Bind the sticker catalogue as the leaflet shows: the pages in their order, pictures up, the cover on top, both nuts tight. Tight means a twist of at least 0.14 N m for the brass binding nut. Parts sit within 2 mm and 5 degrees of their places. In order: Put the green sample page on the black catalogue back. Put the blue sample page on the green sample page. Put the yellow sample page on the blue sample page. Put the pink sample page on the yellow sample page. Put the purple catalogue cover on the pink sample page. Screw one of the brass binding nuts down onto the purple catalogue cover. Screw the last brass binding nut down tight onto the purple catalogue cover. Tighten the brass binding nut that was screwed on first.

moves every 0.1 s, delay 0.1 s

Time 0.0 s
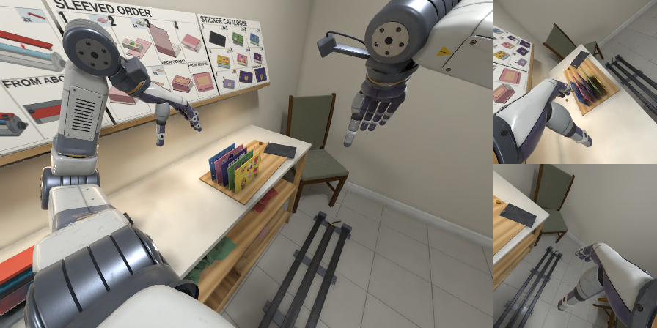C538 R565543338500600500564500577096t515488623i521606624m504606625r487607622l472604602e595516252 L455551352500600500436500423096t515512623i521394624m504394625r487393622l472396602e395570320 E539537

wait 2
L501501500500501500500
L503503501499502500500
L505505502499503499500
L507507503499504499500e504506503
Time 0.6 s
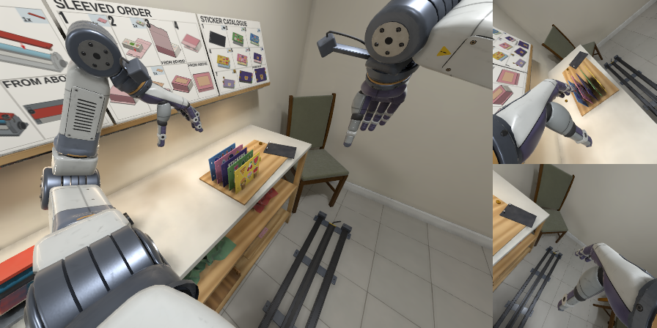C538 R565543338500600500564500577096t515488623i521606624m504606625r487607622l472604602e595516252 L456551352500600499435500424096t515512623i521394624m504394625r487393622l472396602e395570320 E539537

L509509503499505499500e507507505
L512510504498506499500e506509505
L515512504498507498500e507509505
L518513504498509498500e508511506
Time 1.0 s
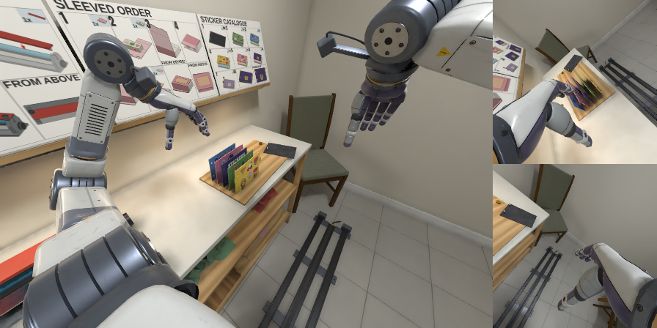C538 R565543338500600500564500577096t515488623i521606624m504606625r487607622l472604602e595516252 L461555354501600497429499430096t515512623i521394624m504394625r487393622l472396602e397573322 E539537

L521514503498510498500e511511508
L524514502498511498500e511511508
L528515502498512497500e513511509
L531514501498513497500e515510511
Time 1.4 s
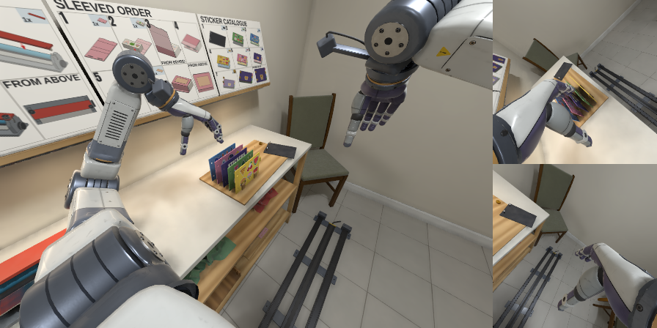C538 R565543338500600500564500577096t515488623i521606624m504606625r487607622l472604602e595516252 L470561355504600494419499442096t515512623i521394624m504394625r487393622l472396602e401577325 E539537

L533514499499514497500e517510512
L535513497499515497500e518509513
L537512494500516497500e521506514
L539511493501516498500e521505514
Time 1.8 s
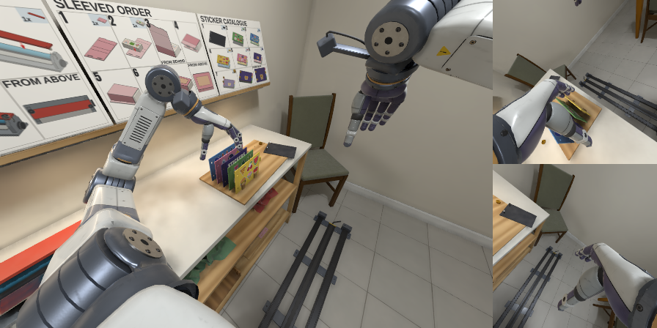C538 R565543338500600500564500577096t515488623i521606624m504606625r487607622l472604602e595516252 L484567354506599491408501460096t515512623i521394624m504394625r487393622l472396602e408580330 E539537

L540510491501516498500e523503515
L539509489501516498500e522502514
L538508488501516498500e522499514
L536507487502515499500e520496513
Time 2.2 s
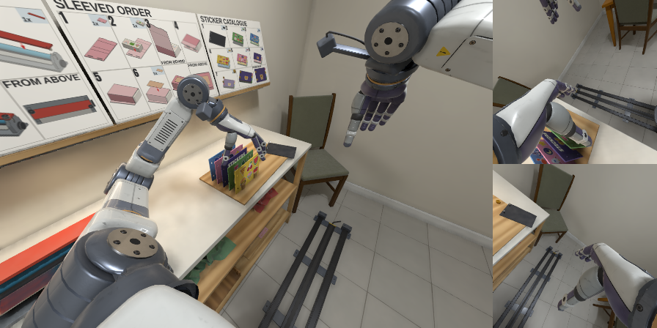C538 R565543338500600500564500577096t515488623i521606624m504606625r487607622l472604602e595516252 L501571350505599491402504483096t515512623i521394624m504394625r487393622l472396602e417582336 E539537

L534507486502514500500e521495513
L531506485503514500500e520492512
L529506485503513500500e516493510
L526505486503512500500e516491509
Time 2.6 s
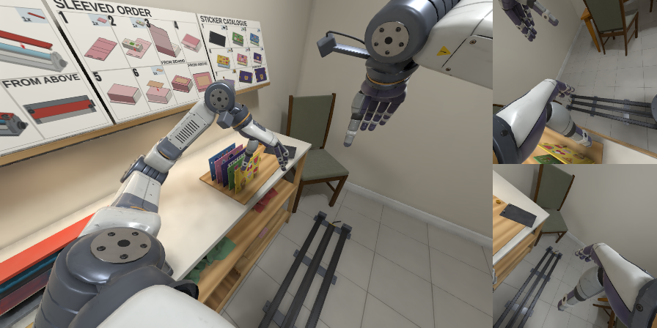C538 R565543338500600500564500577096t515488623i521606624m504606625r487607622l472604602e595516252 L515574344503600494400503504096t515512623i521394624m504394625r487393622l472396602e426579342 E539537

L522505487503510500500e515490508
L518504488503509501500e512491507
L515504490502508501500e511492506
L512503492502506501500e507494504
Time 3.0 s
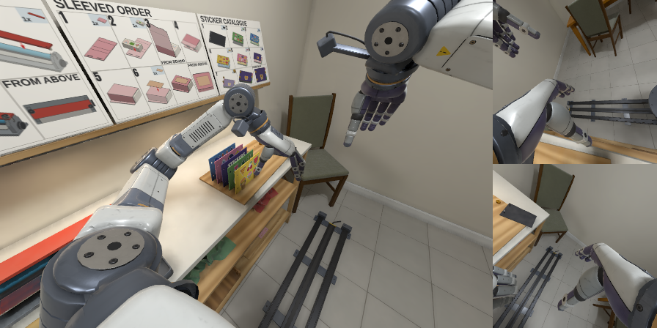C538 R565543338500600500564500577096t515488623i521606624m504606625r487607622l472604602e595516252 L524576338501600498402501519096t515512623i521394624m504394625r487393622l472396602e433575345 E539537

L509503494502504500500e506495503
L507502495501503500500e503497502
L504501497500502500500e501498501
L501500499500501500500
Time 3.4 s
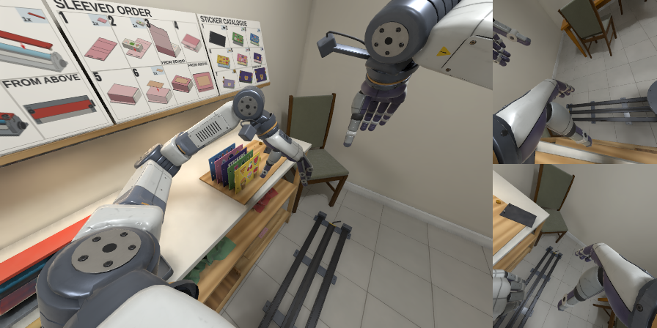C538 R565543338500600500564500577096t515488623i521606624m504606625r487607622l472604602e595516252 L527577336500600500403500525096t515512623i521394624m504394625r487393622l472396602e436573347 E539537

hold
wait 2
R500499500 L500499500
R500494500e499495500 L500494500e500494500
R500486500e500487500 L500486500e500486500
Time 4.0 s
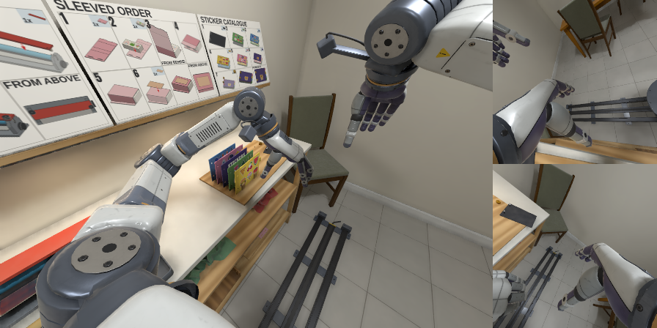C538 R565543338500600500564500577096t515488623i521606624m504606625r487607622l472604602e595516252 L527577336500600500403500525096t515512623i521394624m504394625r487393622l472396602e436573347 E539537

R500479500e500480500 L500479500e500479500
R500474499e499476500 L500474500e502477501
R500473500e498476500 L500473500e503477501
R499475500e498477500 L500475500e502477501
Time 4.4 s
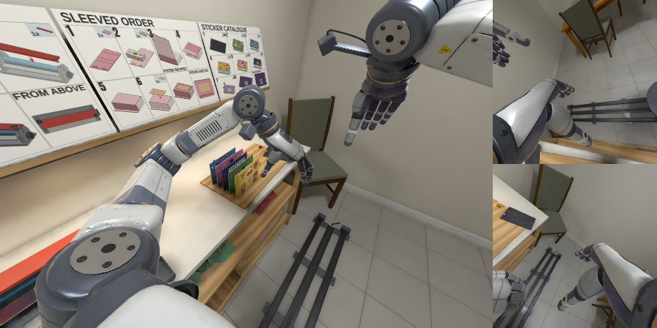C538 R565542338500600500564500577096t515488623i521606624m504606625r487607622l472604602e595516252 L527576336500600500403500525096t515512623i521394624m504394625r487393622l472396602e436572347 E539537

R499480500e500479500 L500480500e500479500
R500480500e500479500 L500480500e500479500
R501480500e501480500 L500480500e500479500
R501479500e500479500 L500480500e500479500
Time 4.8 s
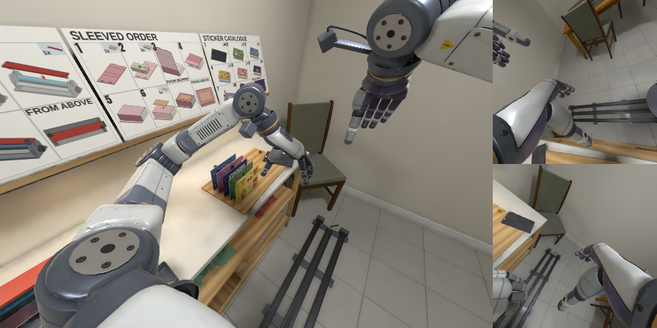C538 R565541338500600500564500577096t515488623i521606624m504606625r487607622l472604602e594515252 L527575336500600500403500525096t515512623i521394624m504394625r487393622l472396602e437572347 E539537

R500480500e500479500 L500480500e500479500
R500480500e500479500 L500480500e500480500
R500481500e501480500 L500481500e499480500
R500486500e502482501 L500486500e497482499
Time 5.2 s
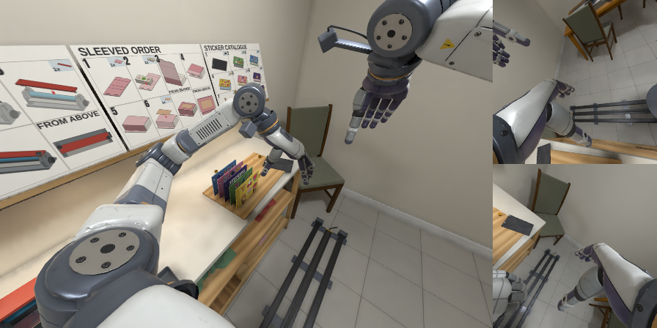C538 R565541338500600500564500577096t515488623i521606624m504606625r487607622l472604602e594515252 L527575336500600500403500525096t515512623i521394624m504394625r487393622l472396602e437572347 E539537

R500493500 L500493500e499489499
Le498498499
hold
hold
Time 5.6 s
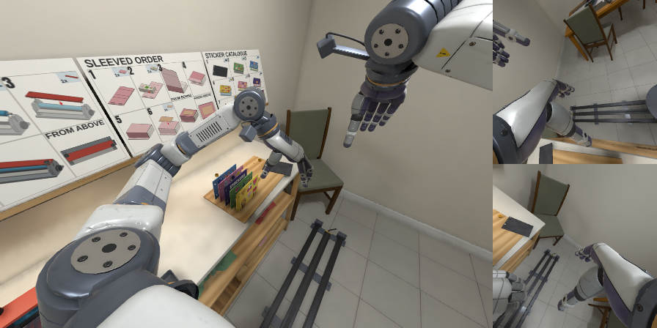C538 R565544338500600500564500577096t515488623i521606624m504606625r487607622l472604602e595516252 L527577336500600500403500525096t515512623i521394624m504394625r487393622l472396602e436573347 E539537

hold
hold
B501500501
B503500505
B507500511
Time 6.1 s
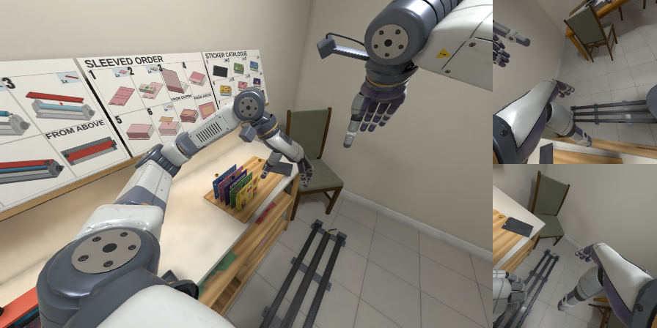C537 R565544338500600500564500577096t515488623i521606624m504606625r487607622l472604602e595516252 L527577336500600500403500525096t515512623i521394624m504394625r487393622l472396602e436573347 E539537

B511500518
B516500524
B521499531
B525499537
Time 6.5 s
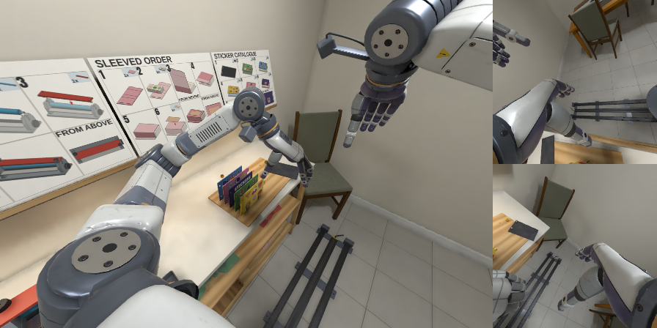C537 R565543338500600500564500577096t515488623i521606624m504606625r487607622l472604602e595516250 L527577336500600500403500525096t515512623i521394624m504394625r487393622l472396602e437573347 E539537

B529498543
B534496548
B539495553
B543492558
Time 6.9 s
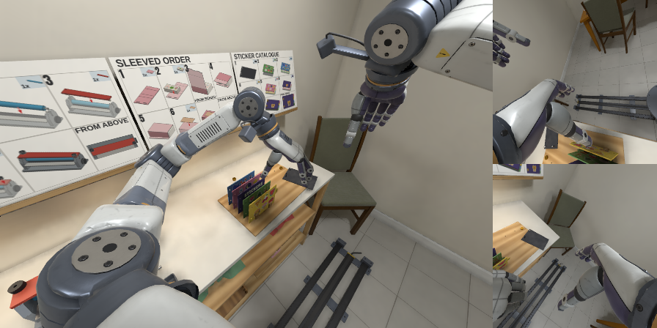C537 R565543338500600500564500577096t515488623i521606624m504606625r487607622l472604602e594516249 L527577336500600500403500525096t515512623i521394624m504394625r487393622l472396602e437573347 E539537

B547489563
B551486567
B555482571
B558478574
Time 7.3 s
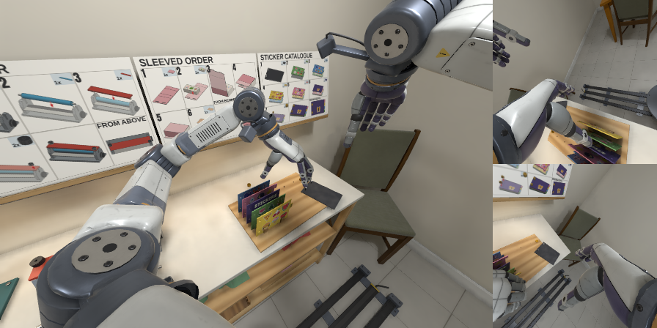C538 R565543338500600500564500577096t515488623i521606624m504606625r487607622l472604602e593516248 L527577336500600500403500525096t515512623i521394624m504394625r487393622l472396602e437573347 E539537

B560473577
B559469578
B560464581
B559459581
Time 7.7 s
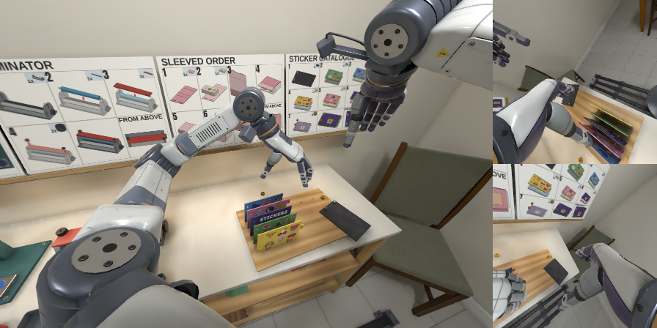C538 R565544338500600500564500577096t515488623i521606624m504606625r487607622l472604602e592516248 L527578336500600500403500525096t515512623i521394624m504394625r487393622l472396602e436573347 E539537

B558455583
B554452582
B550448583
B546447581
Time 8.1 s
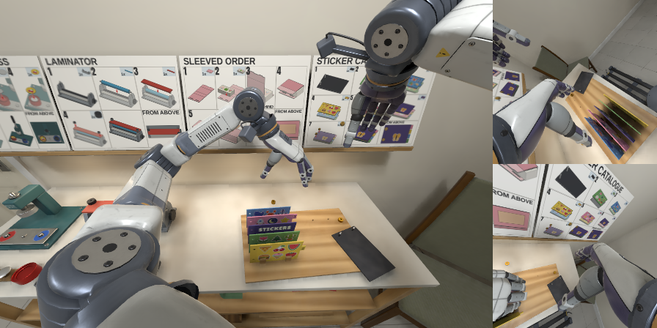C538 R565544338500600500564500577096t515488623i521606624m504606625r487607622l472604602e595516252 L527578336500600500403500525096t515512623i521394624m504394625r487393622l472396602e436573347 E539537

L499499499 B542446580
B536445578
B531446576
B526448571
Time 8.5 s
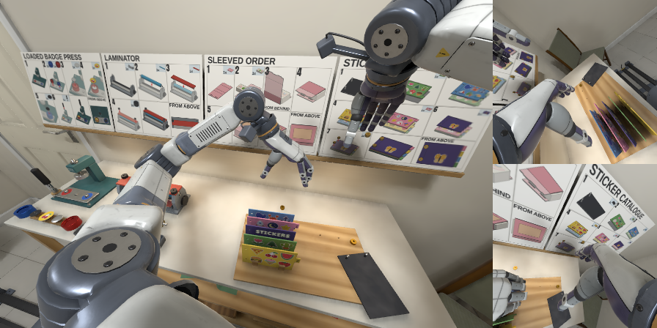C538 R565544338500600500564500577096t515488623i521606624m504606625r487607622l472604602e592516250 L527577336500600500403500525096t515512623i521394624m504394625r487393622l472396602e436573349 E539537

B521450568
B518453565
B514456561
B510460556
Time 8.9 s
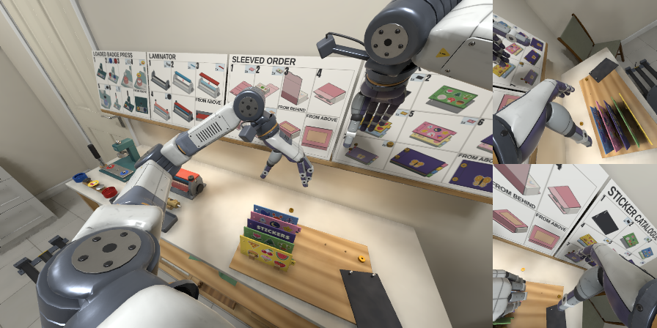C538 R565544338500600500564500577096t515488623i521606624m504606625r487607622l472604602e593516251 L527577336500600500403500525096t515512623i521394624m504394625r487393622l472396602e437573349 E539537

B507465551
B505470545
B504474540
B502478534
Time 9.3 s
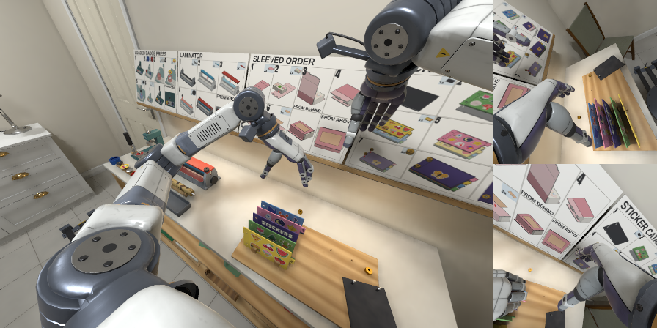C537 R565543338500600500564500577096t515488623i521606624m504606625r487607622l472604602e594516252 L527577336500600500403500525096t515512623i521394624m504394625r487393622l472396602e437573349 E539537

B501482527
B500486521
B500491515
B500495508
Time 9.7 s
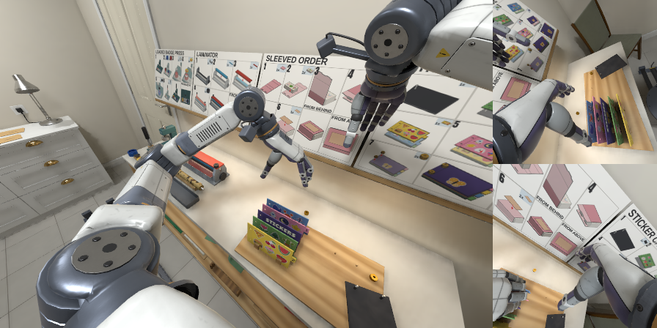C538 R565544338500600500564500577096t515488623i521606624m504606625r487607622l472604602e595516252 L527577336500600500403500525096t515512623i521394624m504394625r487393622l472396602e436573348 E539537

hold
hold
hold
hold
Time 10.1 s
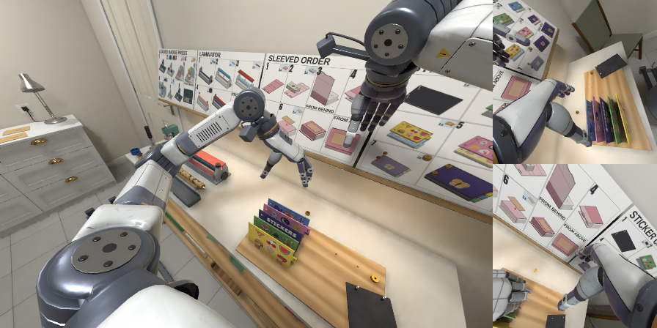C538 R565544338500600500564500577096t515488623i521606624m504606625r487607622l472604602e595516252 L527577336500600500403500525096t515512623i521394624m504394625r487393622l472396602e436573347 E539537

E499500
E484503
E456509
E422516
E395522
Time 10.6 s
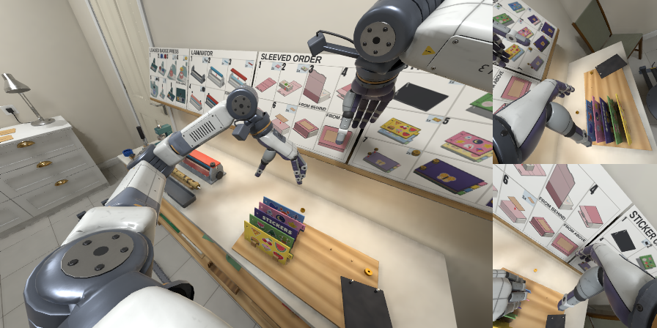C538 R558543342500600500559500581096t515488623i521606624m504606625r487607622l472604602e593516258 L520577338500600500402500519096t515512623i521394624m504394625r487393622l472396602e429573343 E536537

E383525
E388524
E410519
E444512
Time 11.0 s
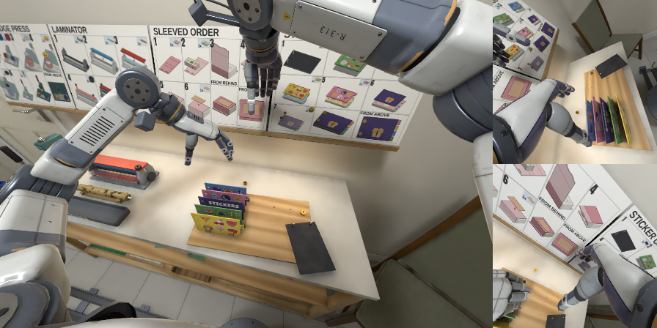C544 R499541357500600500516500599096t515488623i521606624m504606625r487607622l472604602e569514298 L468575336500600500404500472096t515512623i521394624m504394625r487393622l472396602e384571299 E509543

hold
hold
hold
hold
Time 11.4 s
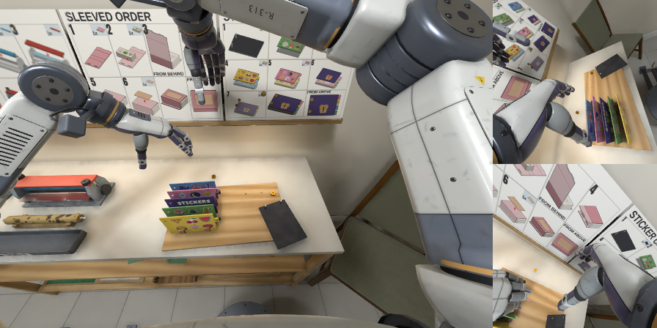C546 R474540355500600500497500600096t515488623i521606624m504606625r487607622l472604602e554513311 L448574328500600500411500455096t515512623i521394624m504394625r487393622l472396602e373570276 E498545

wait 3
Rt500497499i500504498m500502499
Rt500489495i500512494m500509496r500505498l500502499
Rt500482489i500521487m500513492r500511494l499507495
Rt500480486i500521485m500519486r500520486l498515488
Rt500486488i500516488m500513489r500516488l498517485
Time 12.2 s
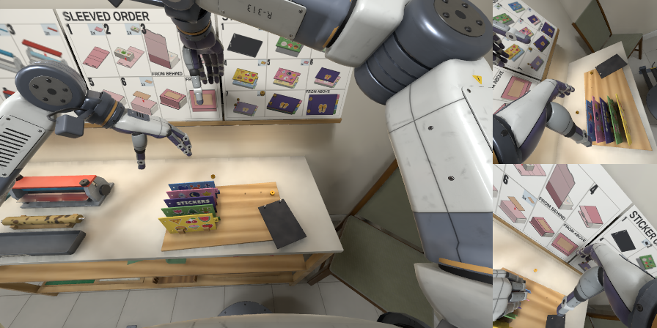C546 R474540355500600500496500600096t515482621i521610623m504611623r487609621l472605602e554513311 L448574328500600500411500454096t515512623i521394624m504394625r487393622l472396602e372570275 E497545

Rt502492492i500508491m500510492r500509492l499512488
Rt499497496i500504495m500506495r500507494
Rt500499498l499504495
R501501499t499504504i500493505m500495504r500496504l501498503 L500502500
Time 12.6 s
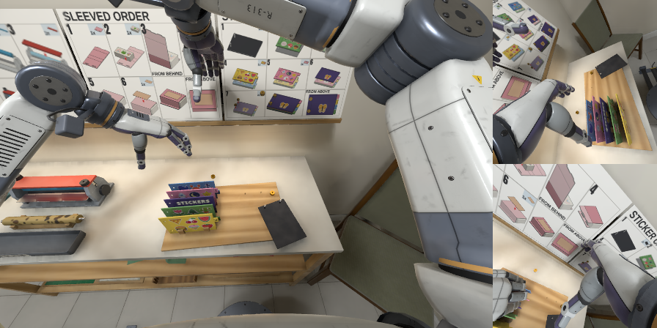C546 R474540355500600500496500600096t516464607i521629608m504628610r487626608l470621588e554513311 L447574328500600500411500454096t515512623i521394624m504394625r487393622l472396602e372570275 E497545

R505508497500503500500t500504505i500494505m500495504r500495504 L500509500
R510517495500506500500i500494505m500495505r500495504 L501518500
R516526491500510499500t500504504i500496504m500496504r500496503 L502528501
R521533488499513499500 L502535501500501500500
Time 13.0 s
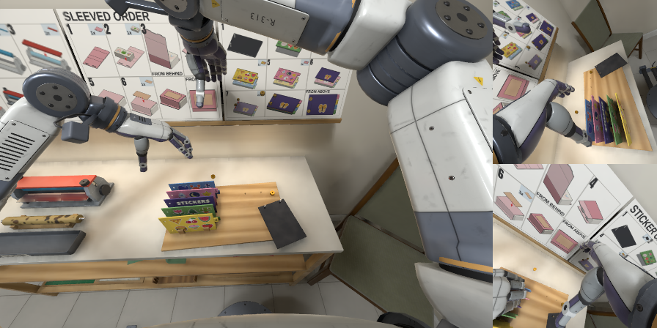C546 R475542354500600500499500600096t515467610i521624612m504625612r487625609l472618592e556514311 L448576328500600500411500454096t515512623i521394624m504394625r487393622l472396602e372571274 E497545

R525538487499515499500t500504502m500497502 L502536501
R527542486499516499500t500501500i500498501 L502534501
R527543485499516499500t500504502i500496502m500497501e515507502 L502526501
R527543485499516499500t500500501i500499500m500499500e514502499 L501518500
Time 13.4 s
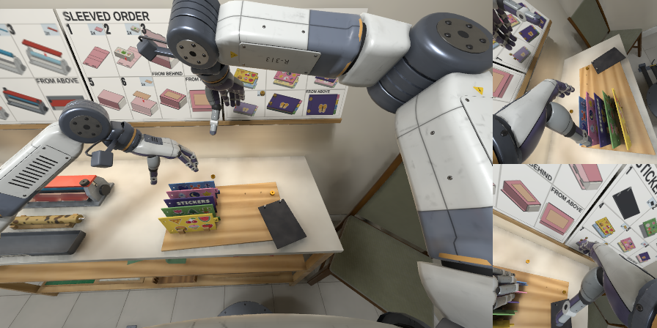C546 R486559348501600499521500598096t515471613i521621615m504622616r487622612l472617592e563518313 L449592328500600500411500455096t515512623i521394624m504394625r487393622l472396602e371576269 E497545

R526542485499516499500t500502501i500498501m500498501e510498498 L500508500
R527542485499516499500t500499499i500502498m500501499e508498498
R527543485499516499500i500502499m500501500e507505501 L500500500
R527543485499516499500e507512504
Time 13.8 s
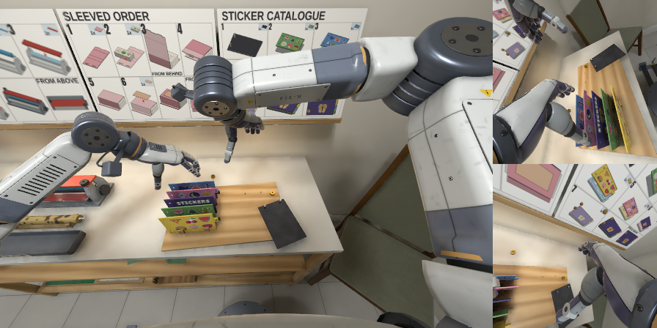C546 R497577342501600498543501590096t515473614i521619616m504620616r487622612l472617592e568518313 L449597329500600500411500455096t515512623i521394624m504394625r487393622l472396602e371578268 E497545

R527543485499516499500m500501500e503506502
R527543485499516499500e502506502
R527542485499516499500e503513504
R527543485499516499500
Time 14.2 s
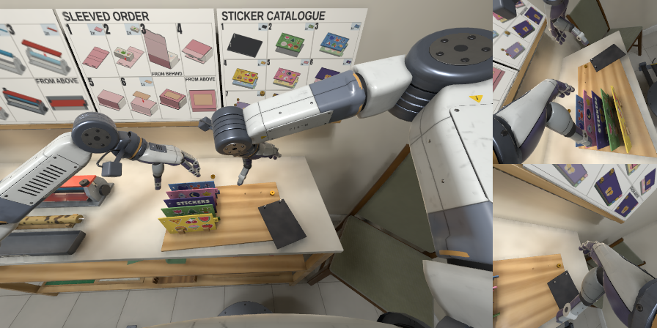C546 R509596335502600497563501577096t515474614i521621615m504621616r487622612l472617592e570522314 L449597328500600500411500455096t515512623i521394624m504394625r487393622l472396602e371578268 E497545

R527543486499516499500
R527544485499517499500
R527542485499516499500
R527542485499516498500
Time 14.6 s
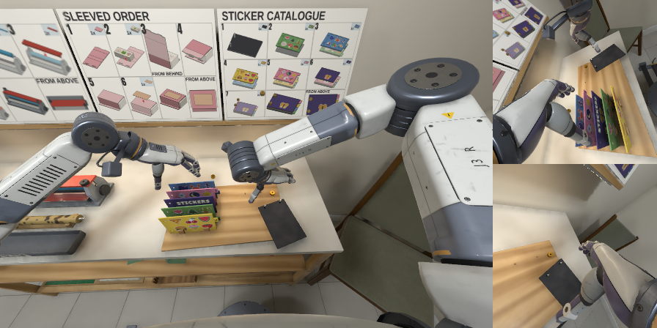C546 R520614328502600495580501560096t515474614i521621615m504621616r487622612l472617592e573532316 L449597328500600500411500455096t515512623i521394624m504394625r487393622l472396602e371578268 E497545

R526543486499516498500
R524543487500514499500
R518541490500510500500
R511537494500507500500
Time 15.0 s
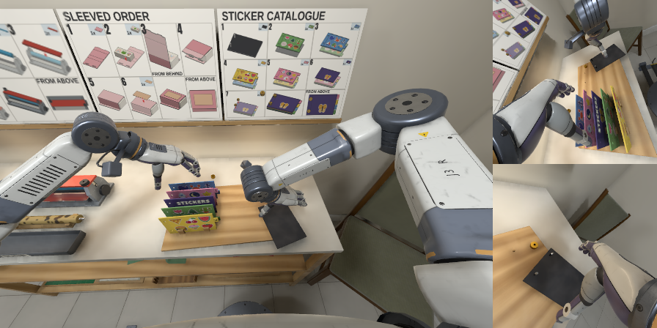C546 R531632322503600494591500540096t515474614i521621615m504621616r487622612l472617592e577544318 L449597328500600500411500455096t515512623i521394624m504394625r487393622l472396602e371578268 E497545

R505527497e501524501
R501518499
R500510500
hold
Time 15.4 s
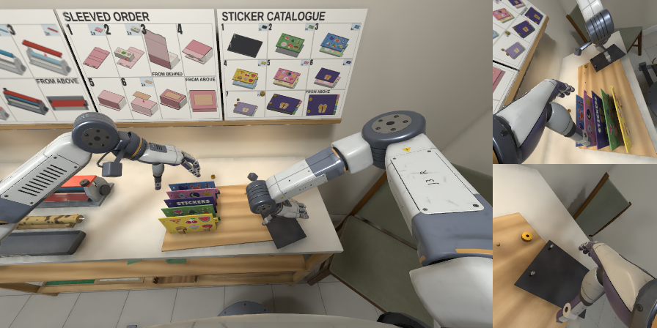C546 R534645321502600494594500535096t515474614i521621615m504621616r487622612l472617592e578554318 L449597328500600500411500455096t515512623i521394624m504394625r487393622l472396602e371578268 E497545

hold
hold
R500504500
R499510499
R499514499
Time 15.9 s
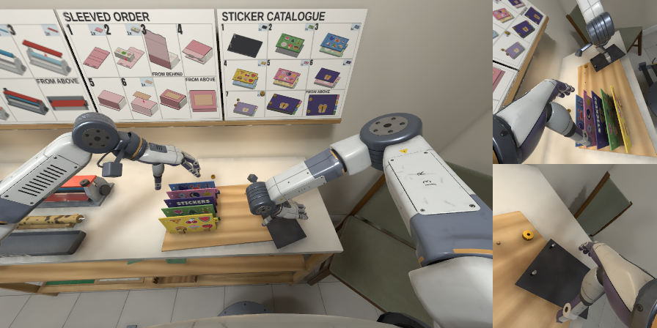C546 R534646321502600494594500535096t515474614i521621615m504621616r487622612l472617592e577555318 L449597328500600500411500455096t515512623i521394624m504394625r487393622l472396602e371578268 E497545

R500515500
R500511500
R500507500
hold
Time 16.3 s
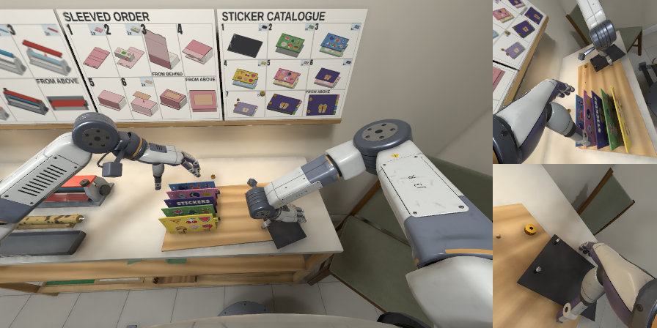C546 R534652320502600494594500535096t515474614i521621615m504621616r487622612l472617592e576558318 L449597328500600500411500455096t515512623i521394624m504394625r487393622l472396602e371578268 E497545

R500501500
hold
hold
R500500500499493499500
R500500500499486499500t501498499
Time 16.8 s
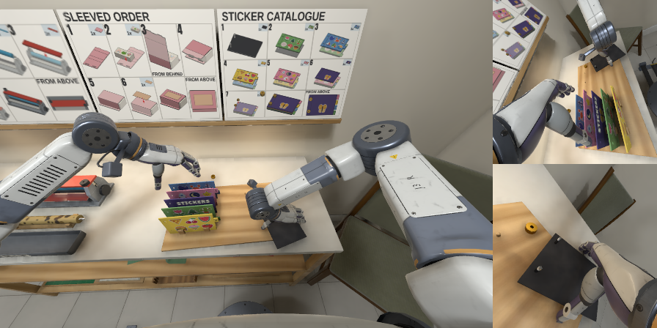C546 R534652321502600494593500536096t515474614i521621615m504621616r487622612l472617592e576559318 L449597328500600500411500455096t515512623i521394624m504394625r487393622l472396602e371578268 E497545

R500500499500479500500
R499500498501474500500
R494500497500472500500
R489500495500472500500e503500500
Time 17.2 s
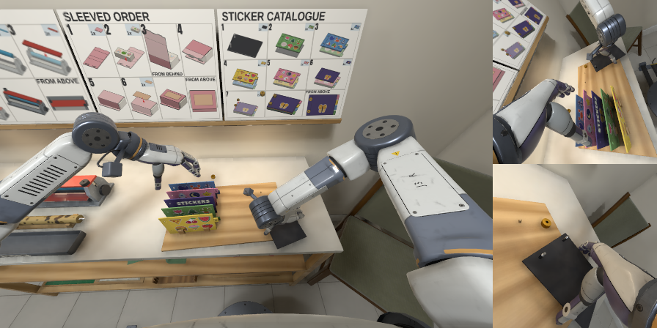C546 R534652320505600495577500564096t515472613i521621615m504621616r487622612l472617592e576556318 L449597328500600500411500455096t515512623i521394624m504394625r487393622l472396602e371578268 E497545

R487500493500472500500t500501500e503504499
R488500492500471500500
R491499494500472500500e503493500
R495500496500472501500t501500500i501499500e514499496 Le501505502
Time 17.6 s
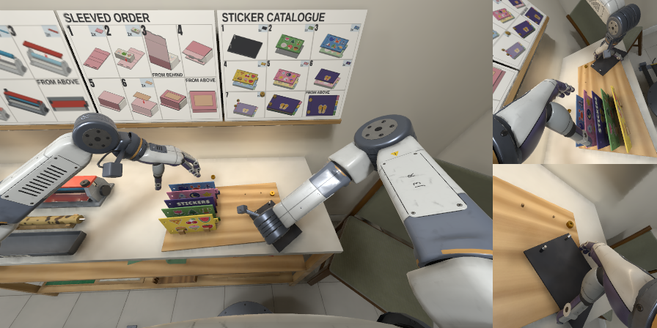C546 R529653317507600496544500590096t514473614i521622614m504622616r487622612l472617592e576556318 L449598328500600500411500455096t515512623i521394624m504394625r487393622l472396602e371578268 E497545

R497499500500472501500t502500500e524499493
R498499502500471501500i501498501m504498501e529501491 Le499496499
R500500503500474501500m504498501e534505487
R500500502500478501500m505498500e534507486
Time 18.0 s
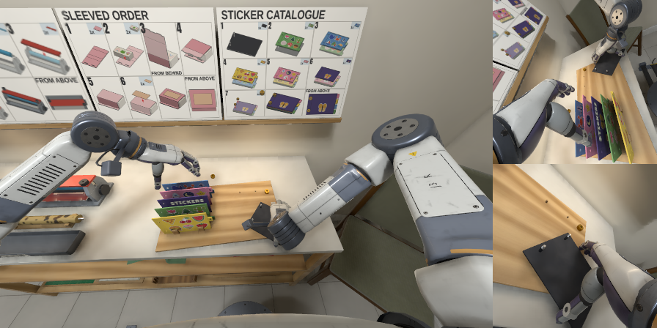C546 R528652317507600499506501600096t515473614i522621614m500622616r487622612l472617592e584554316 L449597328500600500411500455096t515512623i521394624m504394625r487393622l472396602e371578268 E497545

R500500502500484500500e524506489
R499500502500488500500m506499500e516503492
Rm506500500
Ri499499500m507501500
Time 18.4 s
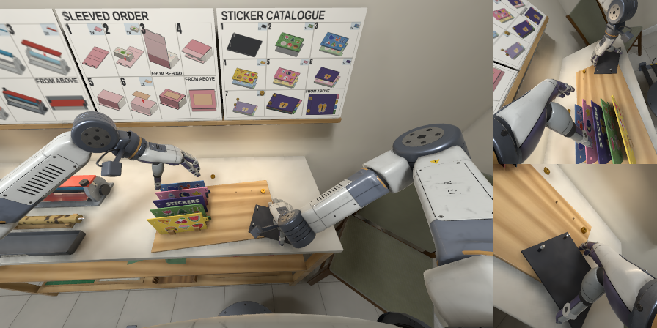C546 R529652319508600501486500599096t515473614i522621615m500619616r487622612l472617592e595557311 L449597328500600500411500455096t515512623i521394624m504394625r487393622l472396602e370578268 E497545

R498500500m507502500
Rm508502500
Rm508502500
R498495500i500501500e505499498
R497485500m508503499e512499494
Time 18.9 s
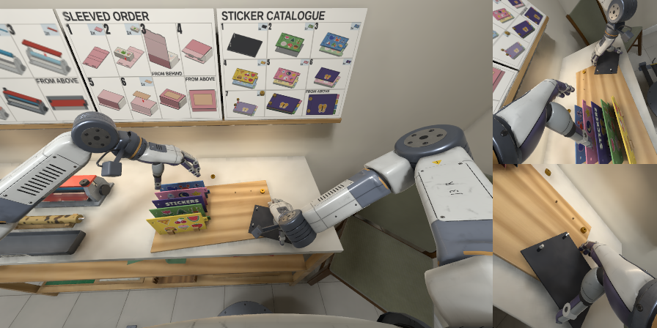C546 R529652319507600501485500599096t515473614i521620615m503620616r487622612l472617592e596557311 L449597329500600500411500455096t515512623i521394624m504394625r487393622l472396602e370577268 E497545

R498475500m504502499e518496491
R501470500m499500500e520495489
R501475500m495499500e513492493
R501487500m497499500e506494497
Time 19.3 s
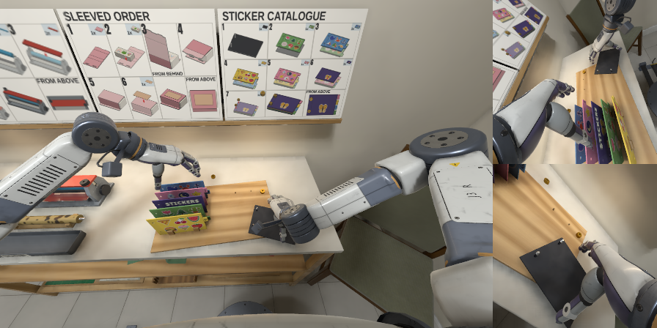C546 R528643319507600501484500599096t515473614i521621615m509622616r487622612l472617592e602556307 L449597328500600500411500455096t515512623i521394624m504394625r487393622l472396602e371578268 E497545

Rm497500500
hold
hold
hold
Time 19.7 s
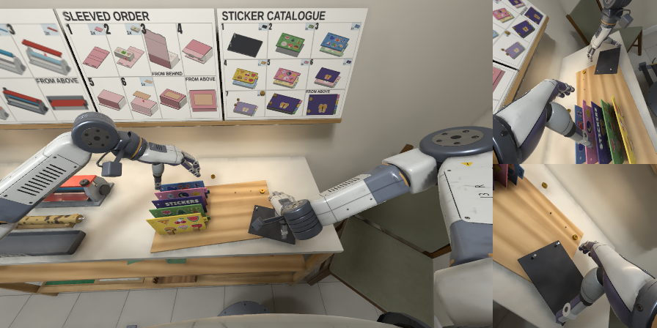C546 R529639319507600501485500599096t515473614i521621615m504622616r487622612l472617592e603555307 L449597328500600500411500455096t515512623i521394624m504394625r487393622l472396602e371578268 E497545

Rt500501501i501498502m500499501r500499501
Rt502505504i502493505m500495503r499481504l500493505
Rt499511507i502488508m501490506r501437494l502462514
Rt501513508i502487508m502487508r502424469l506430497
Rt501510506i501489506m502489507r503443452l507431465
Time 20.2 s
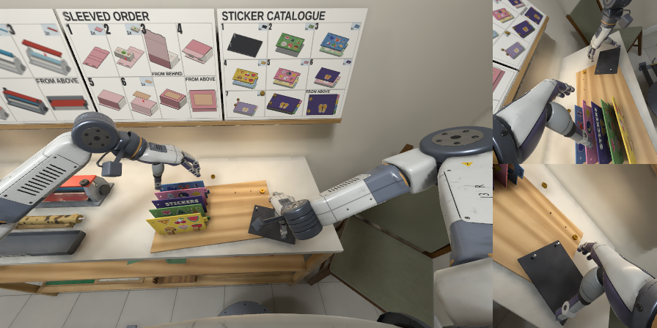C546 R529639319507600501485500599096t516477618i523615619m505617619r487597617l472606601e603555307 L449597328500600500411500455096t515512623i521394624m504394625r487393622l472396602e371578268 E497545

Ri501495503r502477463l505460456
Rt499503501m500497501r501495481l501490469
Rr500499494l500500491
R501500500t498506501i500493501m500494500r500500495l500501495
